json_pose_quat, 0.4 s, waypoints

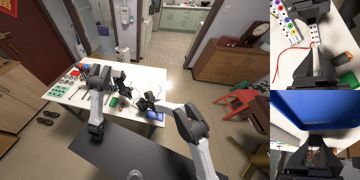R 386 134 15, 10 66 -74, -99 16 0, 30. L 406 235 87, -12 -46 -88, -97 24 0, 13. Camera 23 30 740, 57 25 -78, 40 -92 0
{"right": {"position": [0.386, 0.134, 0.015], "rotation": [0.273, -0.606, 0.710, 0.233], "gripper": 0.030}, "left": {"position": [0.406, 0.235, 0.087], "rotation": [0.194, 0.597, -0.764, 0.149], "gripper": 0.013}}

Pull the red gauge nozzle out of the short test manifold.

{"right": {"gripper": 0.020}, "left": {"position": [0.405, 0.227, 0.050], "rotation": [0.192, 0.598, -0.764, 0.149]}}
